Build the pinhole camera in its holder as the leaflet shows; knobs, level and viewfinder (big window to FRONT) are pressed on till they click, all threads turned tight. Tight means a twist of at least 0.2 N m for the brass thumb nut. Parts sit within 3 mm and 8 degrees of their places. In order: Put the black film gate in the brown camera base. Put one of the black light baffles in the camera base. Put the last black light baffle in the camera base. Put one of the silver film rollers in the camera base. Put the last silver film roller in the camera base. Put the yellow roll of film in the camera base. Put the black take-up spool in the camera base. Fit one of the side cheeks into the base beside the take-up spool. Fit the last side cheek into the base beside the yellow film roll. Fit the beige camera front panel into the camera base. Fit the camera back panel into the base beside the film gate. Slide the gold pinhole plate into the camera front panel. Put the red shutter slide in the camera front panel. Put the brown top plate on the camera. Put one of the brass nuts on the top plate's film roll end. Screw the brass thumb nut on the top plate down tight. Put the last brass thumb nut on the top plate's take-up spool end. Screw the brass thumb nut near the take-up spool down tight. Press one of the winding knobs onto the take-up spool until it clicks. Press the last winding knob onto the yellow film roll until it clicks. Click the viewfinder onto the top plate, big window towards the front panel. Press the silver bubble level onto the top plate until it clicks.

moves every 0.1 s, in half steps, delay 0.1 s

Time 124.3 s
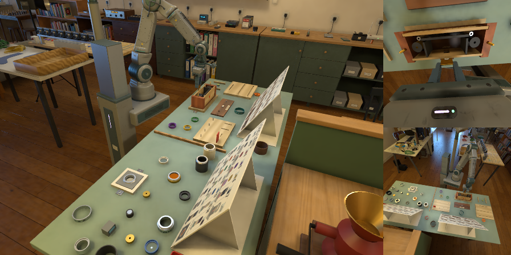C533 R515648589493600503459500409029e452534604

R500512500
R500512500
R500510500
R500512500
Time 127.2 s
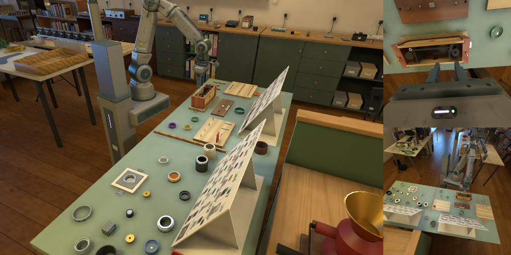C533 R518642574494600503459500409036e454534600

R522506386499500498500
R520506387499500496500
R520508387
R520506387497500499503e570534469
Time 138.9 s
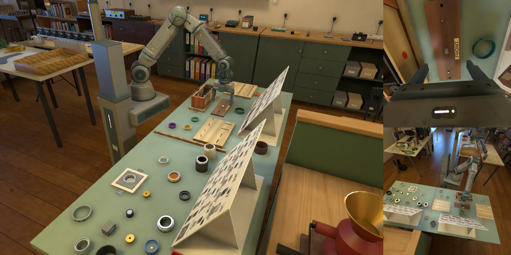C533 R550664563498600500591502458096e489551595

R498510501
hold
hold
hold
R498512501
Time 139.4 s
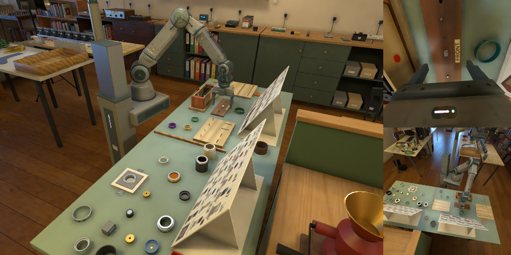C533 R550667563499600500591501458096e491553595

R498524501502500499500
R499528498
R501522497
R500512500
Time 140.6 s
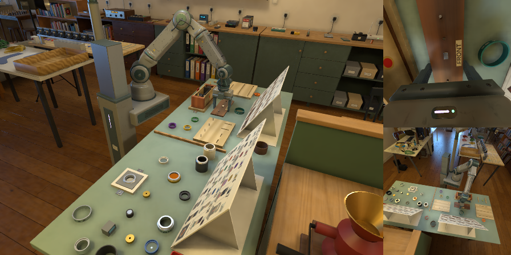C533 R550673563500600500591500458077e493555594

hold
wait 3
R500472500
R500442500e473476514
R499414503500504500500
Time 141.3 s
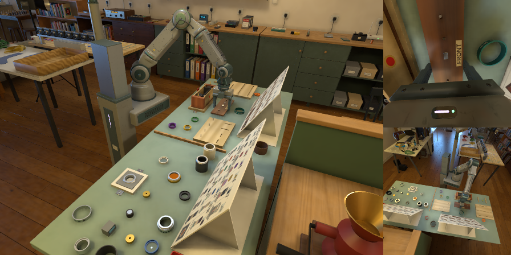C533 R550669562500600500591501458077e493554594

R498406505500512500500
R493418511500532500500
R487438517500552500500
R483458523501566502500
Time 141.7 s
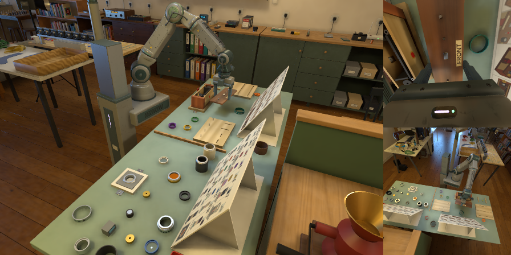C533 R549652564500600500583500445077e484547597

R483468523501570502500
R482476521501572502500
R483478523500572500500
R483480523500572500500
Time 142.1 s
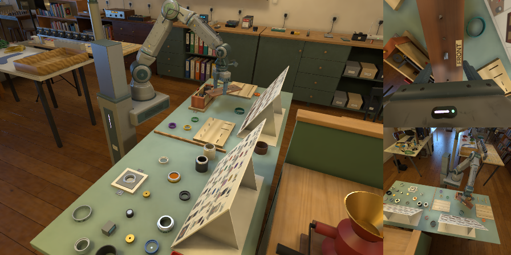C533 R545646569499600500546500411077e478544602

R481482524500572500500
R483484523500572500500
R483484523500572500500e481496530
R481486524501572502500
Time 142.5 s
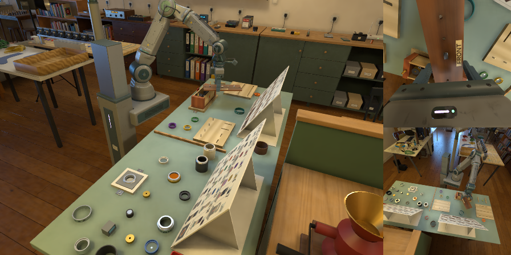C533 R542642573500600500496500400077e473542607

R481488524501572502500
R482488521500572500500
R482490521500572500500
R483490523500572500500
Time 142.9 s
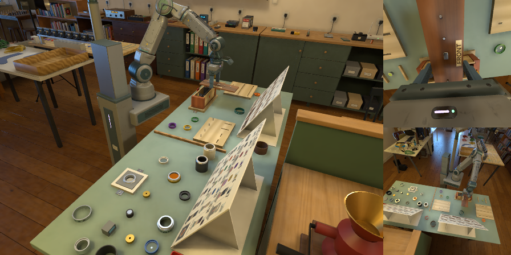C533 R538640578499600500447499415077e469541613

R483490523500572500500
R483492523500572500500e482502534
R483494523500572500500
R483496523500572500500
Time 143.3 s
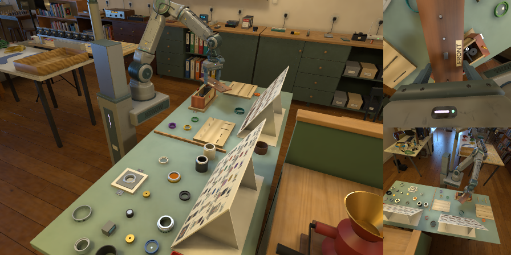C533 R534638583499600500412499453077e465541618

R483496523500572500500
R483500523500572500500
R483504523498572501500
R482512521498568501500e494522551
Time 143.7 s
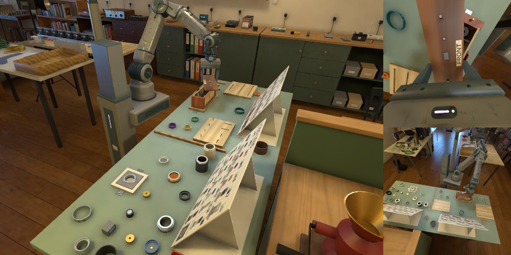C533 R531638588499600500400499503077e462542626

R485520518500558500500e500524549
R489530512500540500500e508520535
R494532506500522500500e511514519
R496524501500510500500
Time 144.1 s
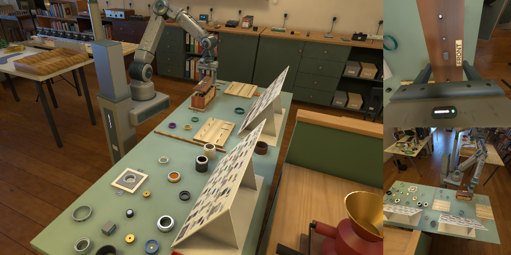C533 R528643591499600499408499539077e461547635

hold
hold
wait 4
R501500502
R499502504500502500500
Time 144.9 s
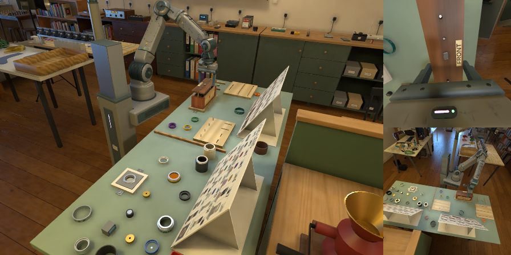C533 R528645591499600500409499541077e463548636

hold
hold
hold
hold
hold
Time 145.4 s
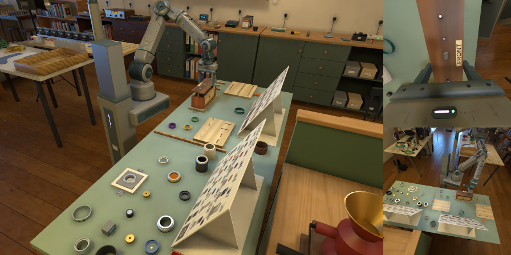C533 R528645592499600500409499542077e463548636

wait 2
R500500500
R499502498
R499506498
R500510500
R500512500
R502512499
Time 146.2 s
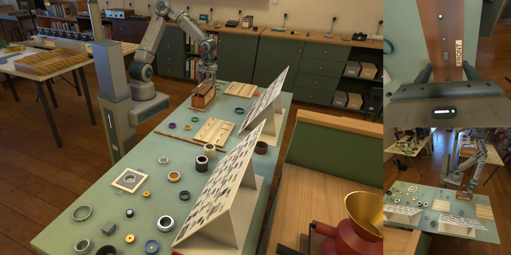C533 R528647592499600500409499542077e463548636

R501510497
R500510500
R498510501
R500512500
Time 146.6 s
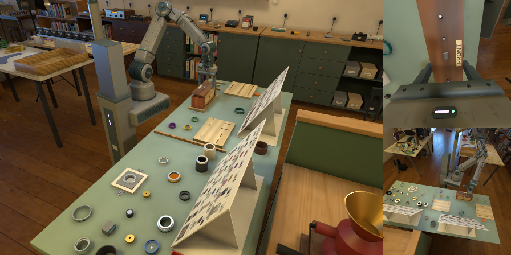C533 R528649591499600500409499542077e465549636

R500510500
R500510500
R500508500
R500506500
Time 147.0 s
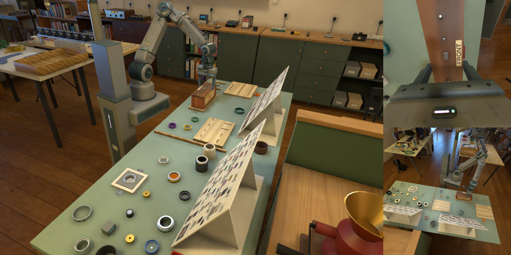C533 R528651592499600500409499542077e466550636

R500504500
hold
hold
R500500500499500498510
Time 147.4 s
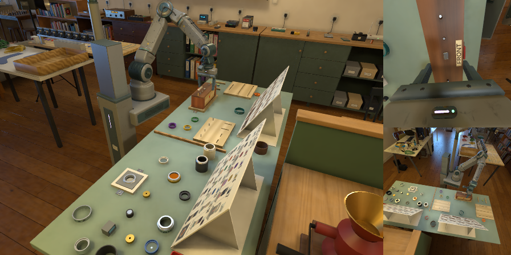C533 R528652592499600499409499542077e466550637

R500500500499500498509
R500500500500500500500
hold
hold
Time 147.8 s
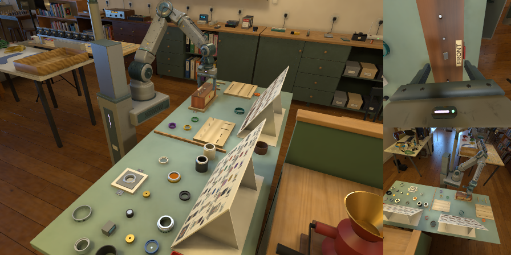C533 R528652592499600499409500542086e466550637

hold
R501480496500498500500
R499462485500494500500
R498456458500486500500
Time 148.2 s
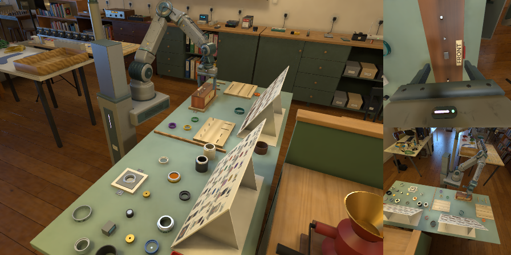C533 R528649591499600499409499541086e466550636

R499466430500474500491
R501480406500466500500
R500492396500462500492
R499498392500462500500
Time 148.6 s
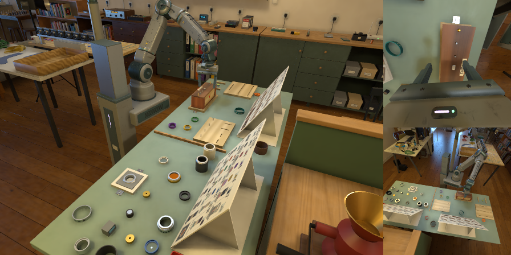C533 R528644576499600499403499523068e466545627

R499498392500460500492
R499498392500460500500
R499500394500462500491
R498508397498462501500
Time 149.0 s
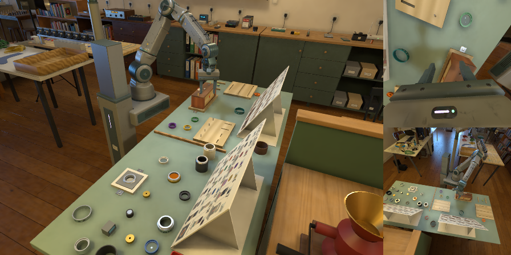C533 R527643554499600500400499494051e473544612

R499516405498466501492
R498526433500476500500
R500530462500486500500
R500522487
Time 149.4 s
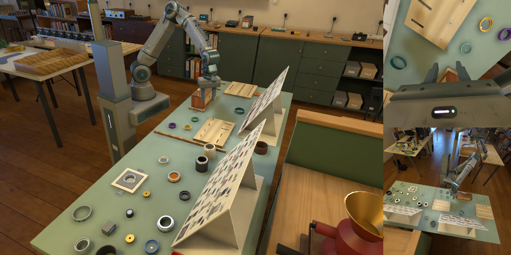C533 R527647537499600500404499474044e482546601

hold
hold
hold
R500500500
hold
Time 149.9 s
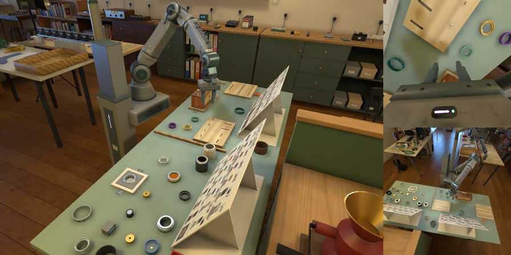C533 R527649536499600500404499472044e483547599

B493500498
B482500496
B468500492
B456500489
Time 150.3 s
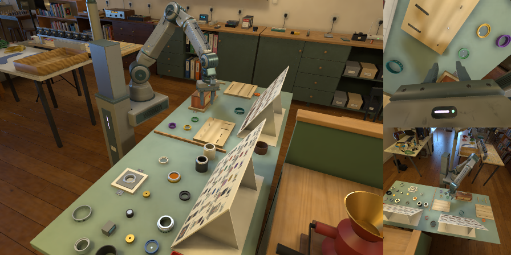C533 R524649532499600500404499473044e482547597

B446501486
B439501485
B434501484
B432501485
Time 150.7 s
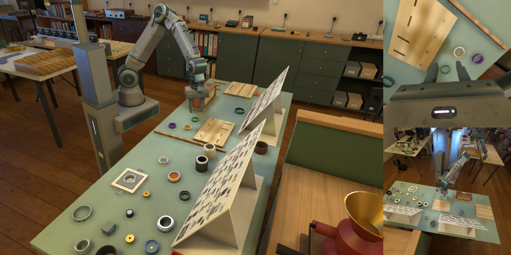C533 R508649510499600500403499477044e470547578

B434501484
B439501485
B446501487
B456500490
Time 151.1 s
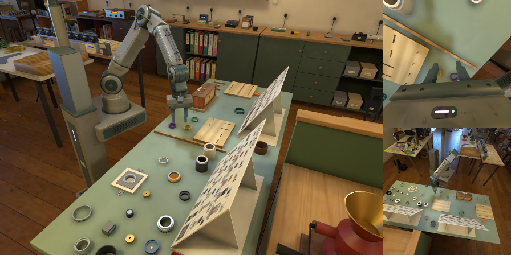C533 R489649485499600500402499481044e453547554

B468500493
B481500496
hold
hold
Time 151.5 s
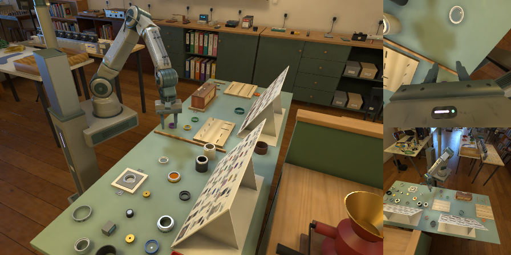C533 R480649474499600500401499483044e444547541

hold
hold
hold
R497486486500496500500
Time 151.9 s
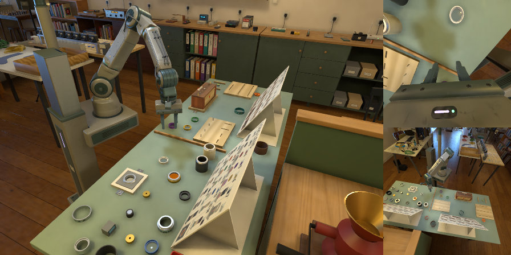C533 R480649474499600500401499483044e444547541

R493474468500488500500
R487480437500478500500
R482500411500470500500
R480514395500464500500
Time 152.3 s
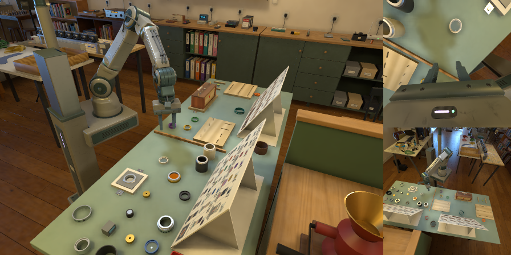C533 R478646465499600500404499472044e444547537

R479520391500462500500
R477520392500462500500
R477522392500464500500
R477522392499464498500
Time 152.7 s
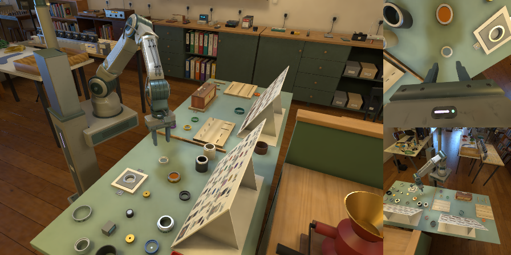C533 R474650443499600501415499448044e448553520

R477522392499464498500
R477520392499462498500
R477522392498462501500
R478522393498462501500e495558413
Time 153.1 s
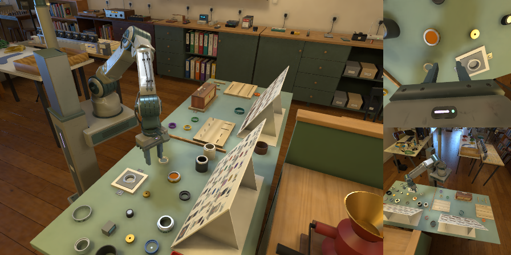C533 R469654420499600501431500427044e449562501

R478522395499464498500e489562413
R480530399499466498500
R481538409499470498500
R488542441499480498500
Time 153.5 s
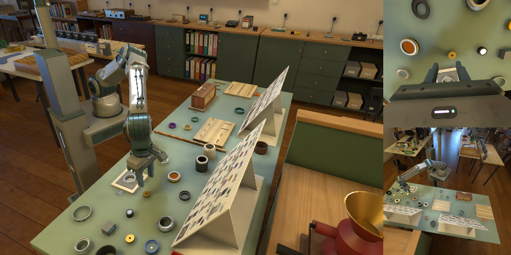C533 R465660399499600501452500412044e446574483

R496540472497490499500
R499524492498496501500
hold
hold
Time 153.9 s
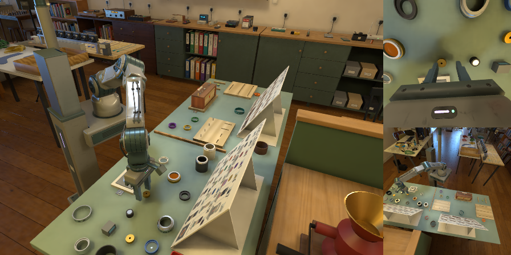C533 R464666393499600501459500409044e445583475

hold
hold
hold
R504508511
R510516522
